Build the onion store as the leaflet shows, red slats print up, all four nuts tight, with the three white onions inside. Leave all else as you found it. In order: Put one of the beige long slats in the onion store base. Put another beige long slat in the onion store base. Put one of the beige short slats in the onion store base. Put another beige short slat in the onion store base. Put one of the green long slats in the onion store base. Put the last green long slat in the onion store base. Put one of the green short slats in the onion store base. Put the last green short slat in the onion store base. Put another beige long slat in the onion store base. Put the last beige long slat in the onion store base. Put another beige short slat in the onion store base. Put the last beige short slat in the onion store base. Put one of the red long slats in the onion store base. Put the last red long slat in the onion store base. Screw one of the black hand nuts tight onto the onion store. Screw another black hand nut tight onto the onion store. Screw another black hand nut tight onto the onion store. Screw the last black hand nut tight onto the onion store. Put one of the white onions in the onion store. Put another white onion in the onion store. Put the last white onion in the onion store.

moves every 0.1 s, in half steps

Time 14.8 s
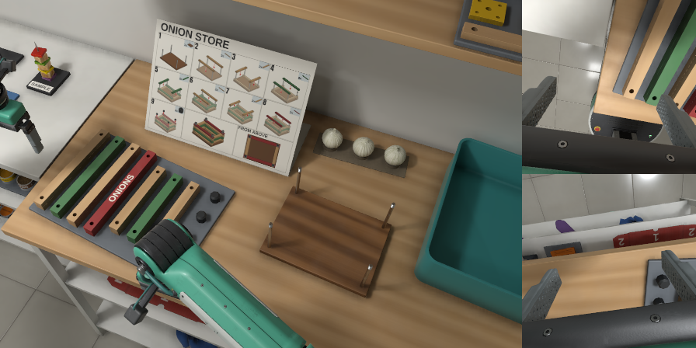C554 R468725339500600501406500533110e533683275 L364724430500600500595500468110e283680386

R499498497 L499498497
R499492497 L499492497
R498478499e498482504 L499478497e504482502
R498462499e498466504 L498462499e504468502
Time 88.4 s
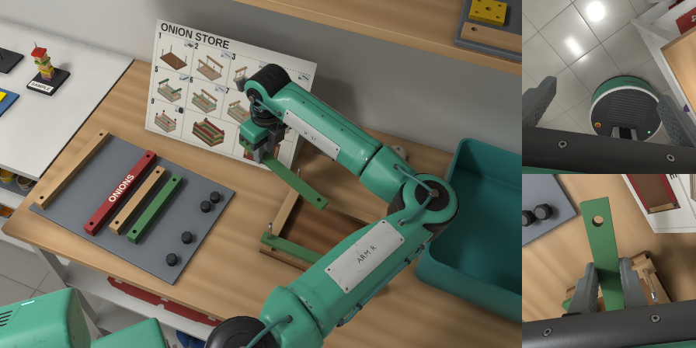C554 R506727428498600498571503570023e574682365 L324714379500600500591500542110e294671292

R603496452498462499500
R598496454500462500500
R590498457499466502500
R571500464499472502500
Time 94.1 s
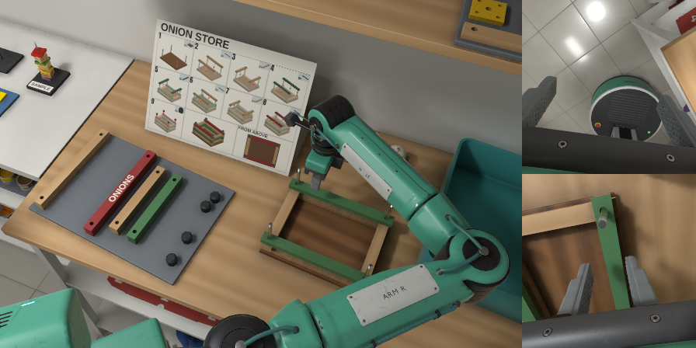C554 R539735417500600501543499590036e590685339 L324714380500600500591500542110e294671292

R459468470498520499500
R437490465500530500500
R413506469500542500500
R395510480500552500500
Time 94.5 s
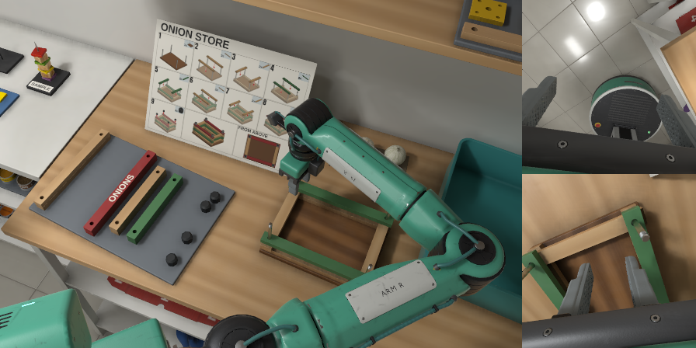C554 R527733412500600501560499580036e588685342 L324714379500600500591500542110e294671292

R385514492500558500500e461496575
R384516498500560500500e452490581 Le502496501
R386516503500558500500
R388512510500558500500
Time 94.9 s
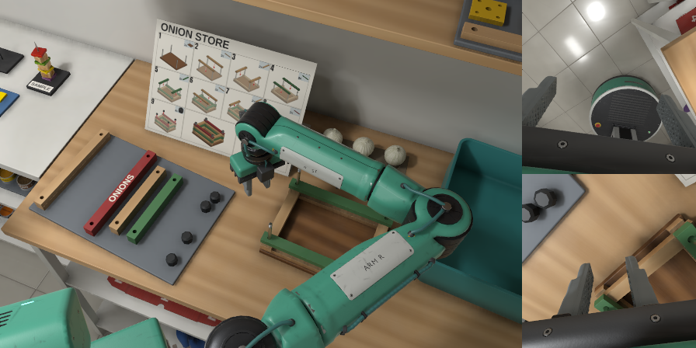C554 R500737412500600500590500544036e579683358 L324714380500600500591500542110e294670292

R387516512500558500500
R388516515502558501500
R390516516502558501500
R390516516500558500500
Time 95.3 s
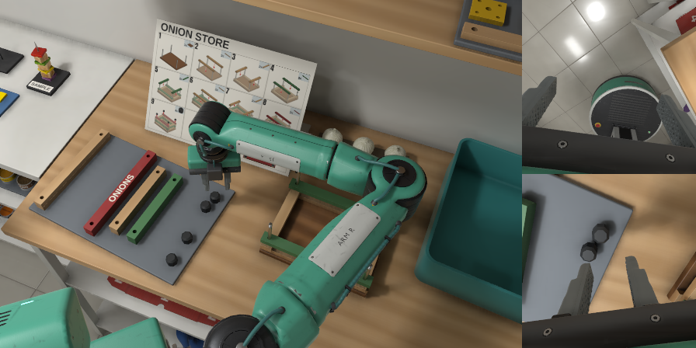C554 R480740415500600500600500509036e563683375 L324714380500600500591500542110e294670292

R389516517500558500500e405500573
R391518518502556501500e406500567 Le501504503
R400520516502552501500e409506555
R413522513500546500500e418512544
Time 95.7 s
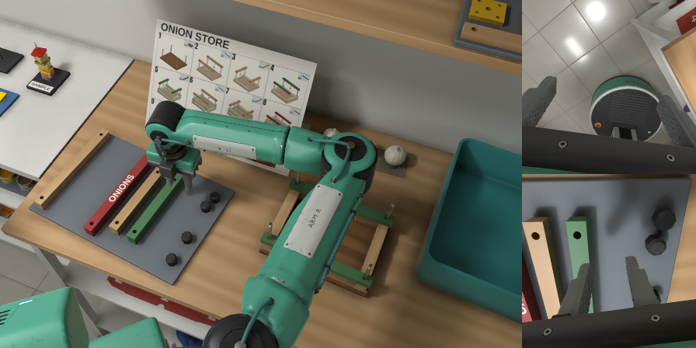C554 R455745419501600500594499465036e544684389 L324714380500600500591500542110e294670292

R439522509502532501500e440508530
R465524504502518501500
R487514500502508501500
hold
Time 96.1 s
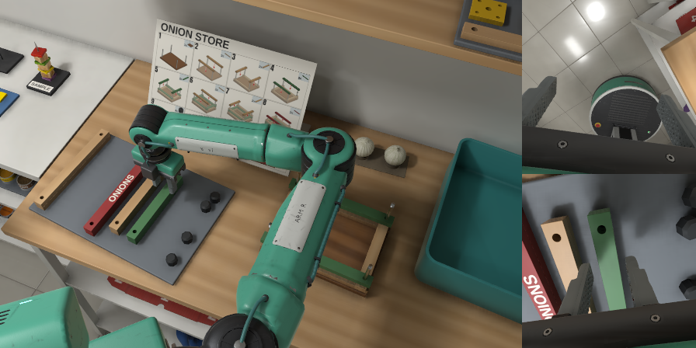C554 R448749421500600500589500454036e536685393 L324714379500600500591500542110e294670292

hold
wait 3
R503498499
hold
R503498499
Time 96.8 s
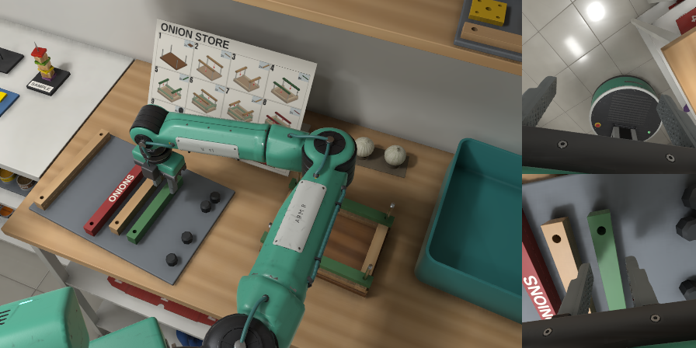C554 R448749421500600500589500454036e536685393 L324714379500600500591500542110e294670292

hold
hold
R495506491
R492514483
R489520480
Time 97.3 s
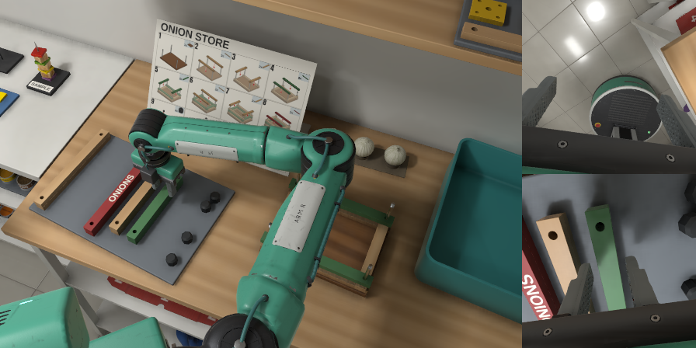C554 R447751419500600501589500454036e535686393 L324714379500600500591500542110e294670292

R490522482
R494524489
R498522495
R499512497
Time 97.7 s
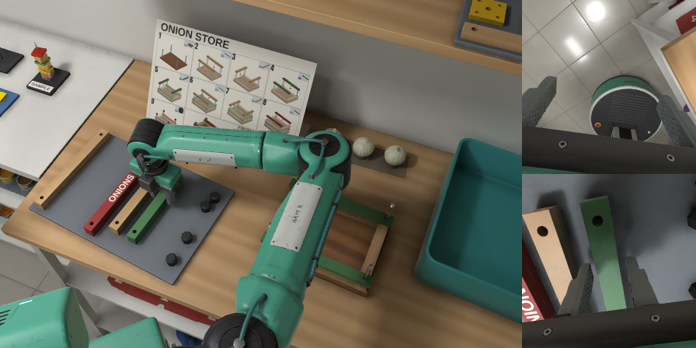C554 R446756417500600500589500454036e534688393 L324714379500600500591500542110e294670292

R501502498
R501498498
hold
R501498498500500500464
hold
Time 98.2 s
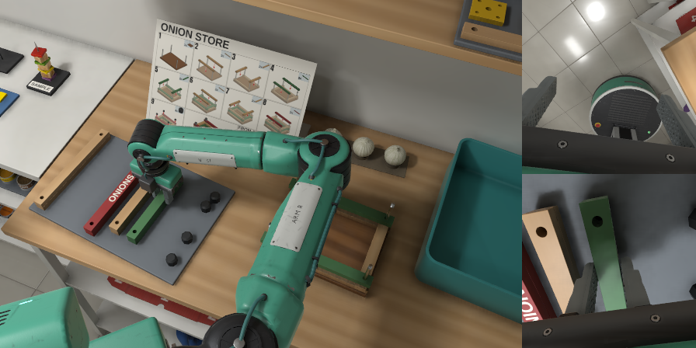C554 R446756417500600500589500454023e534689393 L324714379500600500591500542110e294670292

hold
hold
R501496498
R501482498
R505464498
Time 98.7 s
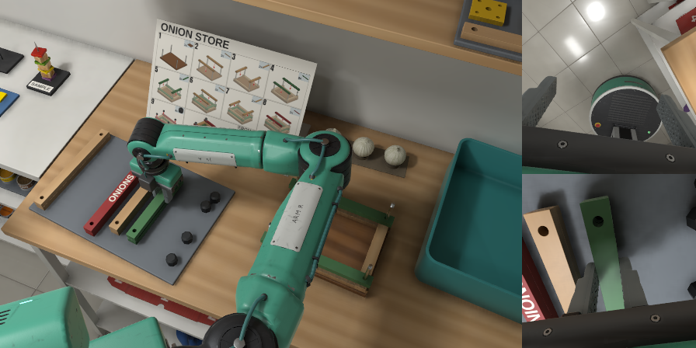C554 R446755417500600500589500454023e534688393 L324714380500600500591500542110e294670292

R526446496
R553440495498498499500
R582444494
R600452493
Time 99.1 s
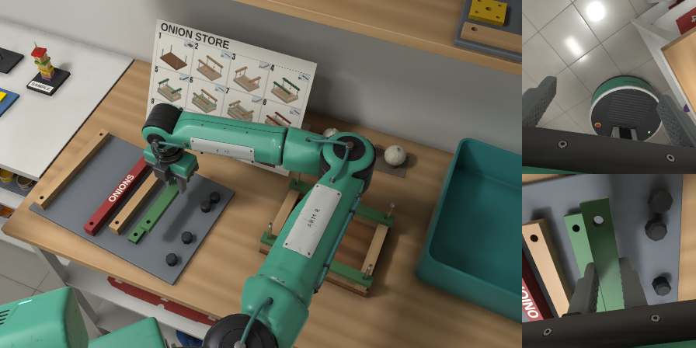C554 R459743417500600500589500455023e544684389 L324714379500600500591500542110e294670292

R609458493
R609458493499498497500e578484445
R609458493
R609458493499498497500
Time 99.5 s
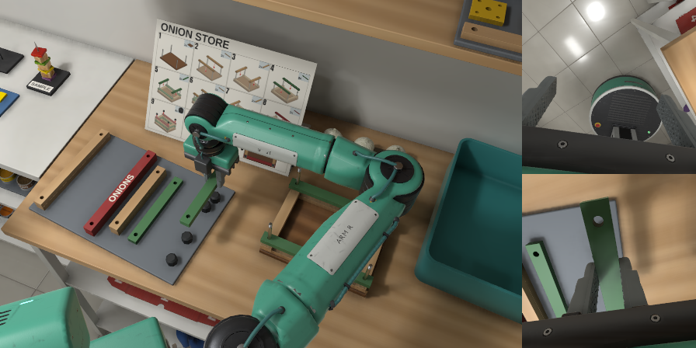C554 R481735415501600500590499456023e562681377 L324714379500600500591500542110e294670292

R609462493499498497500
R609462493
R609464493499498497500
R609464493
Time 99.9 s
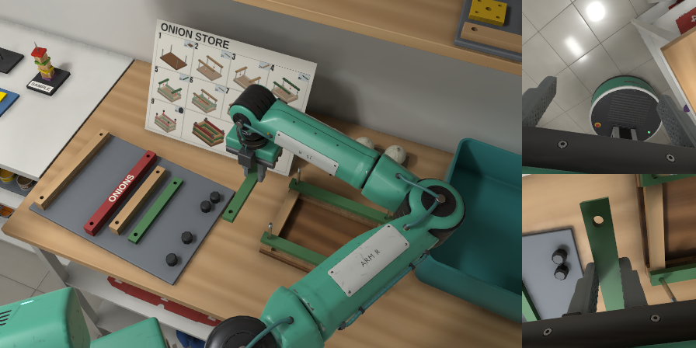C554 R505727414502600499590498457023e576682362 L324714379500600500591500542110e294670292

R609468493501498498500
R609474493501498498500
R598488492
R582504494499500497500
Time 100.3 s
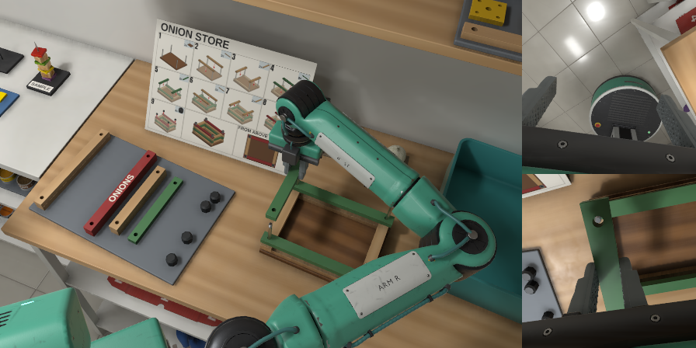C554 R524723413503600500591497458023e586684347 L324714379500600500591500542110e294670292

R551518495
R524526496
R508518497
R501506498
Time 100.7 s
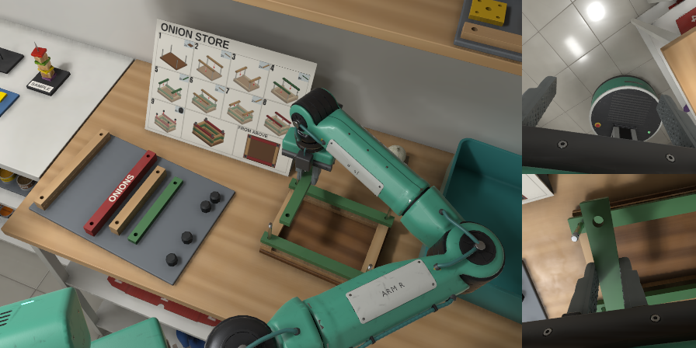C554 R532728413504600499591496458023e588684343 L324714380500600500591500542110e294670292

hold
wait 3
R497496497
R495496496
hold
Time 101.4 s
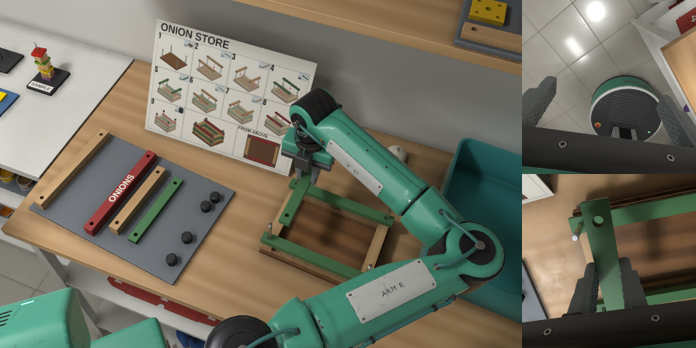C554 R531728413504600499591496458023e588684343 L324714380500600500591500542110e294670292

hold
R499498497
hold
R493498497
R484498497
R472500494500498500500
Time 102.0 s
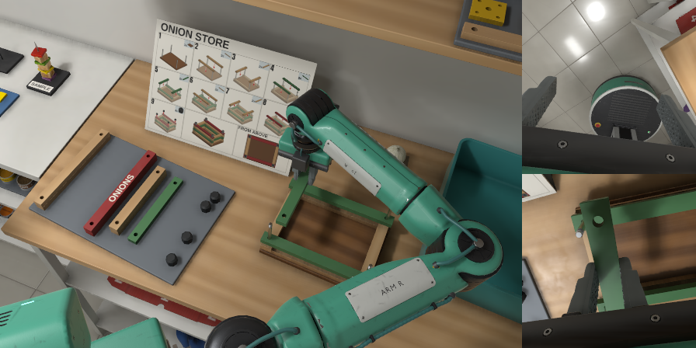C554 R529728413504600499591496458023e588684344 L324714380500600500591500542110e294670292

R463502494
R463502494
R472500494
R485500495
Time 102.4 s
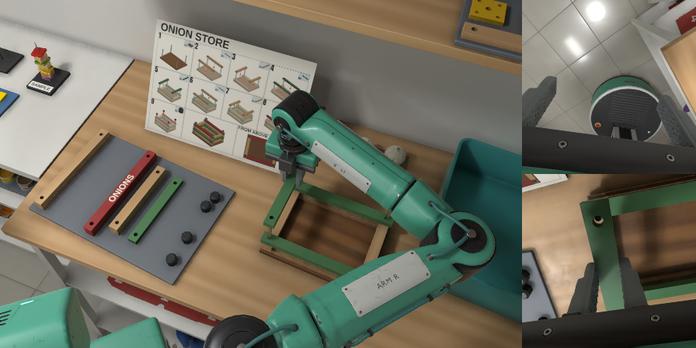C554 R523729412504600499591496459023e586684347 L324714380500600500591500542110e294670292

R495504496
R499510497
R499514497
R498514499497500501500
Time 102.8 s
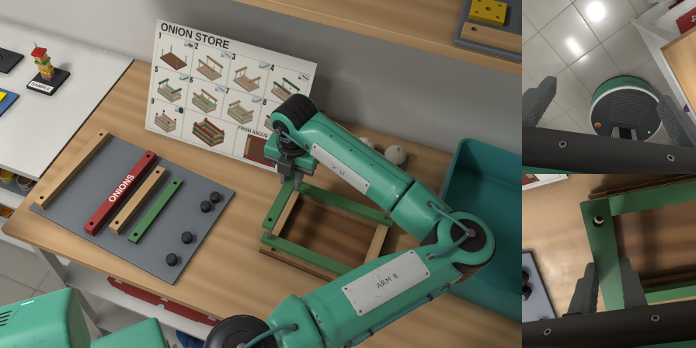C554 R522732412504600499591496459023e586684347 L324714380500600500591500542110e294670292

R498512499494500504500
R498514499494500504500
R498518499
R499518497504500502500
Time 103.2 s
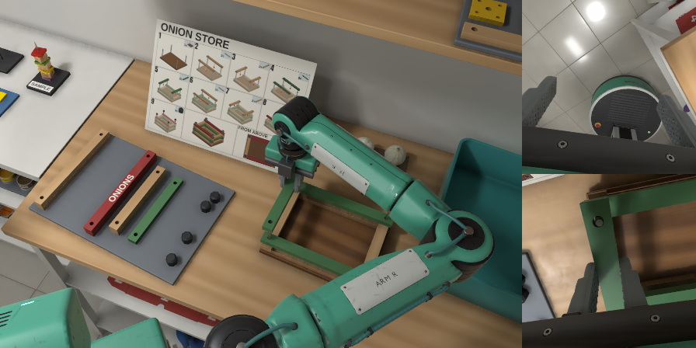C554 R522735412502600496591496459023e585684348 L324714379500600500591500542110e294670292

R499514497509500504500
R500508496509500504500
hold
hold
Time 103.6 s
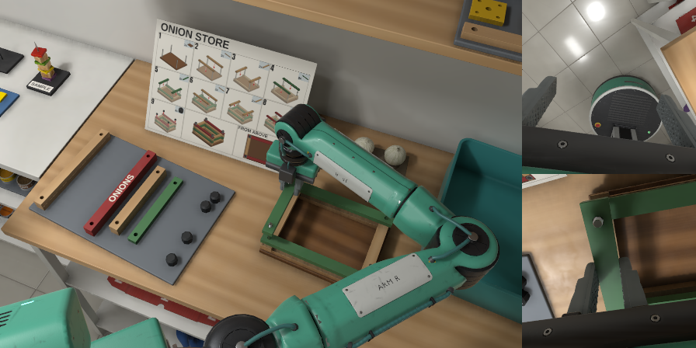C554 R522737412500600500591500459023e587685345 L324714379500600500591500542110e294670292

hold
R499512497
R499528497
R499540497502500501500
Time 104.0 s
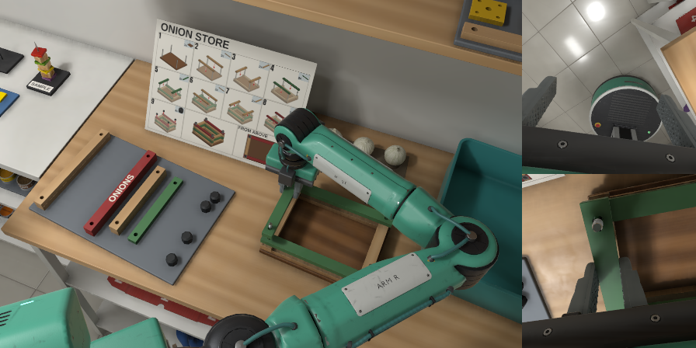C554 R522741412500600500591500459023e587685345 L324714380500600500591500542110e294670292

R499544497
R499536497
R499522497
hold
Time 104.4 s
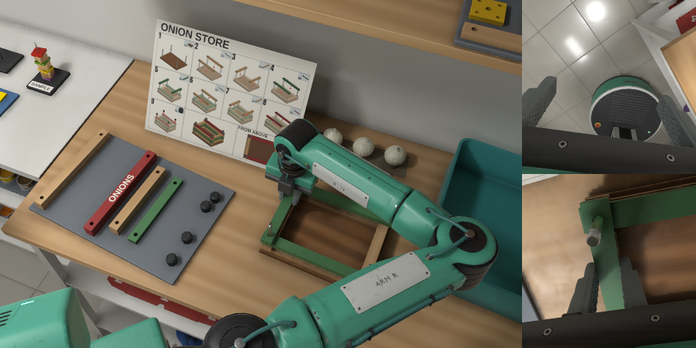C554 R522748412500600501591501459023e587685345 L324714380500600500591500542110e294670292

hold
hold
R499502497500500500513
hold
hold
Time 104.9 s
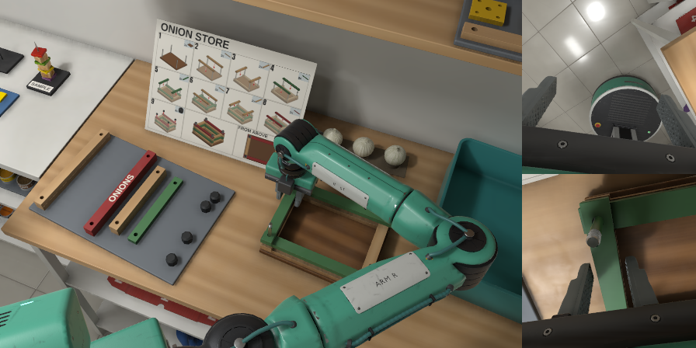C554 R522748412500600501591501459036e587685345 L324714379500600500591500542110e294670292

hold
R500494496
R499482497
R499464497
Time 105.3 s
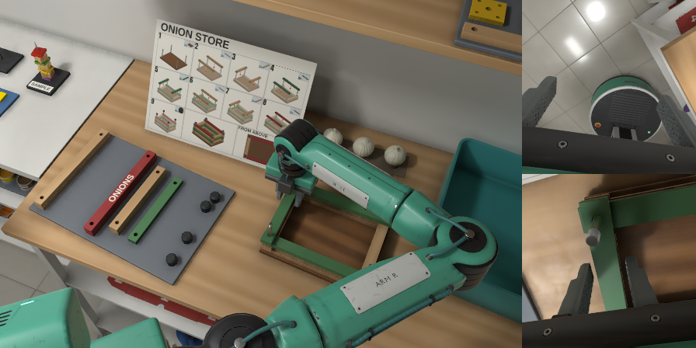C554 R522747412500600501591501459036e587685345 L324714380500600500591500542110e294670292

R498442499
R498428499
R491434500
R480454500
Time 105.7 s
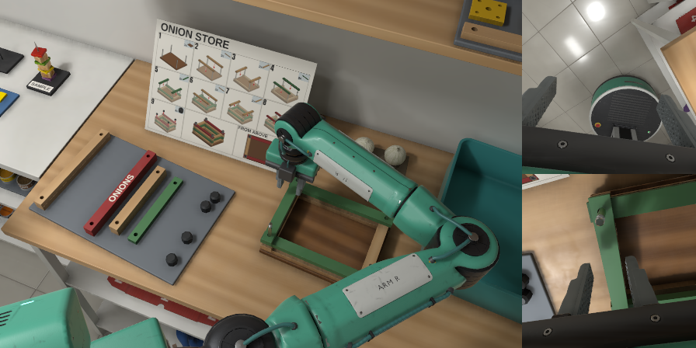C554 R522735412499600501591501459036e587684345 L324714379500600500591500542110e294670292

R460480501
R439500503
R418512506501502498500e461490566 Le502502501
R403518511
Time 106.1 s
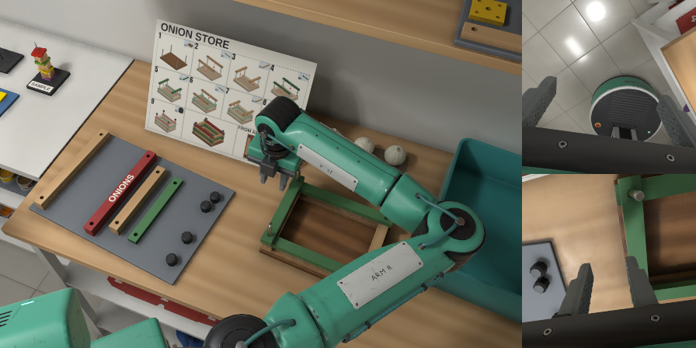C554 R510734413500600501591500458036e582684354 L324714380500600500591500542110e294670292

R396518512500502500500
R395524509497502501500
R395524509
R395522509500502500500
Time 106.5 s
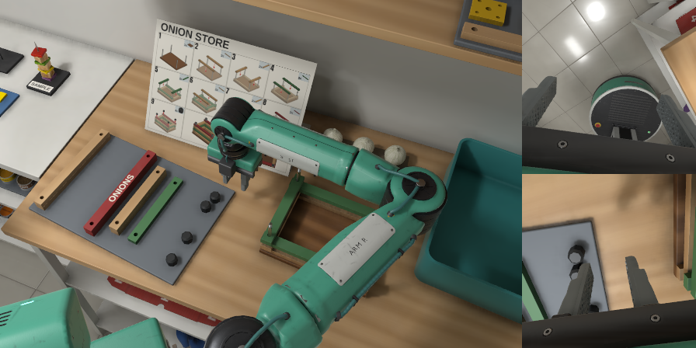C554 R488739416500600500590500457036e568682371 L324714380500600500591500542110e294670292

R395524509
R395524509502502501500
R397524510502502501500
R399524509e413504557
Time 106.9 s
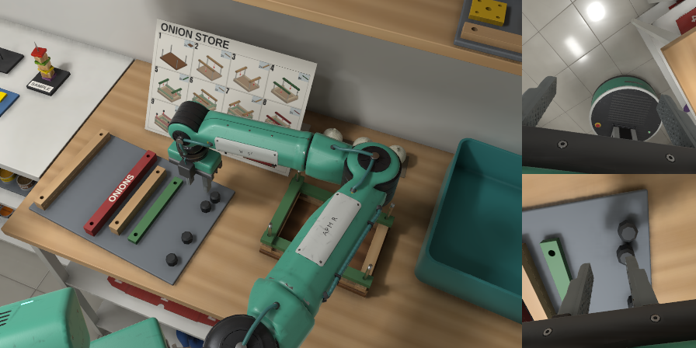C554 R469744418500600500590500456036e552684384 L324714380500600500591500542110e294670292

R406528508500502500500e415504547
R420530507
R445530506
R468524503501502503500
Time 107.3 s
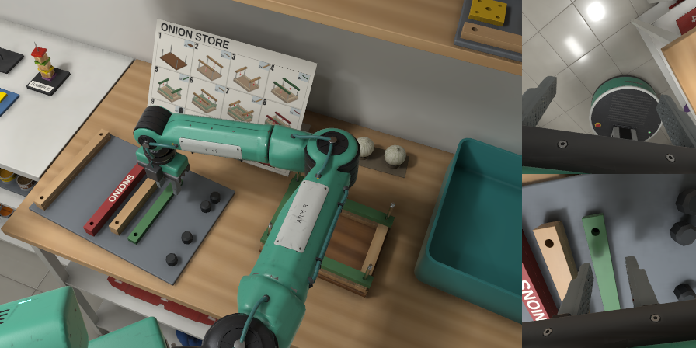C554 R450750420501600500589499455036e536685392 L324714379500600500591500542110e294670292

R487514499
hold
R501498498
hold
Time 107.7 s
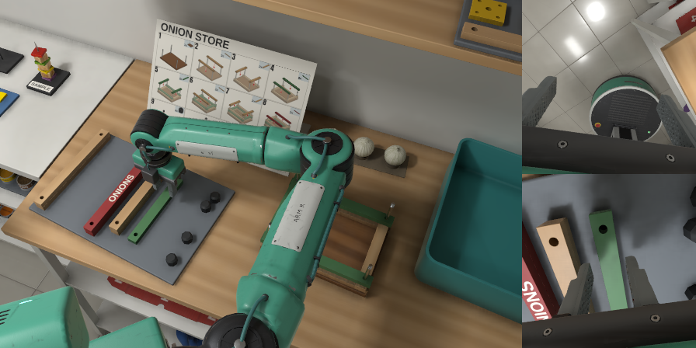C554 R447753421500600500589500454036e535686393 L324714379500600500591500542110e294670292

hold
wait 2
R503498497
hold
hold
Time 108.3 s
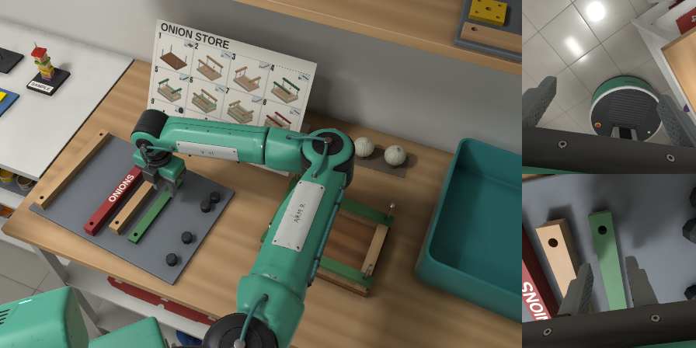C554 R448753421500600500589500454036e535686393 L324714379500600500591500542110e294670292

hold
R497506492
R494514484
R491520481
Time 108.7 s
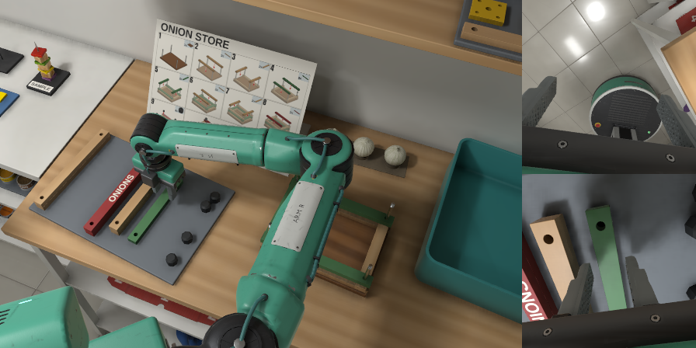C554 R447755419500600500589500454036e535687393 L324714379500600500591500542110e294670292

R493522481
R497522488
R498520495
R501512498
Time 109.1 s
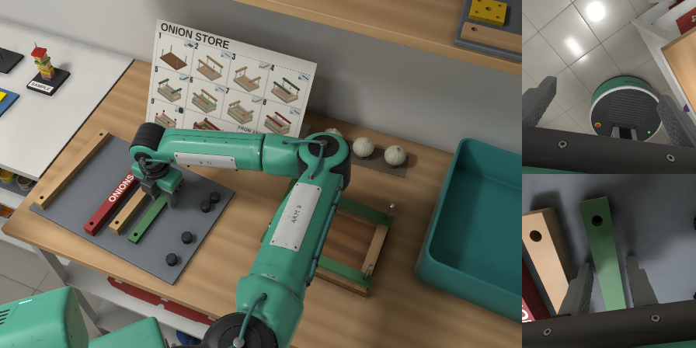C554 R446759417500600500589500454036e534689393 L324714379500600500591500542110e294670292

R501504498
hold
hold
R501498498500500500464
hold
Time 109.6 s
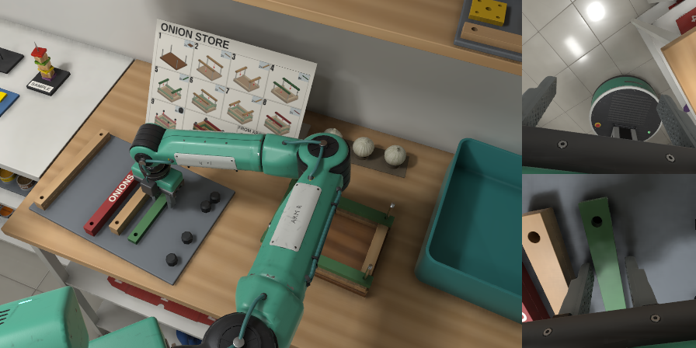C554 R446760417500600500589500454025e534690393 L324714379500600500591500542110e294670292

hold
hold
R501490498
R501474498
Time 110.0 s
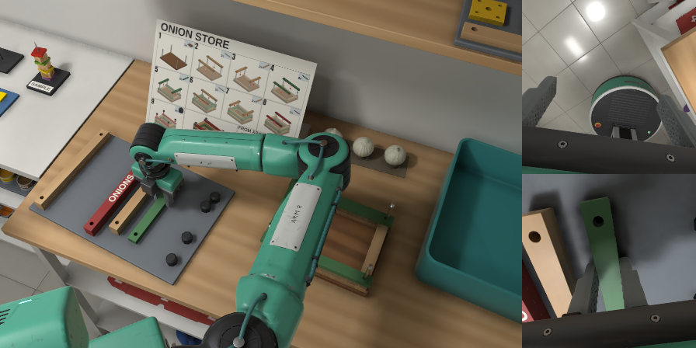C554 R446759417500600500589500454023e534689393 L324714380500600500591500542110e294670292

R503450497
R511428496
R532418493e527464488 Le502504505
R559424487
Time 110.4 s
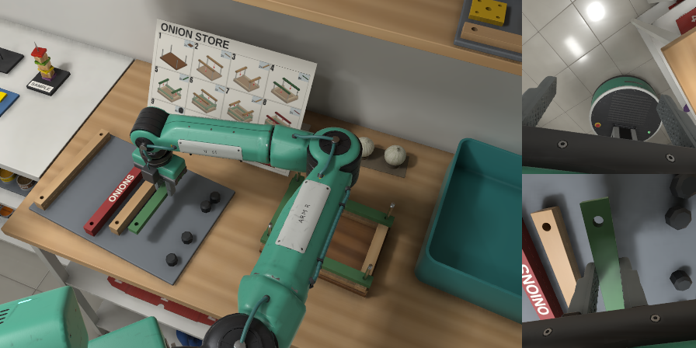C554 R450744416500600500589501454023e538684392 L324714379500600500591500542110e294670292

R582434485
R594446481500498500500
R601454480
R602460478500498500500
